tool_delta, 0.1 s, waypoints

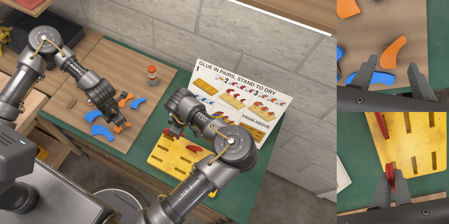R 50 962 377, -2 100 -1, -48 -2 -88, 9. L -214 1018 457, 7 99 10, 66 3 -75, 52. Base. Camera 1116, 1 90 44, 100 -1 0

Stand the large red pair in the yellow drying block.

R503501517501501500499 L488494509498490490500 B500500499
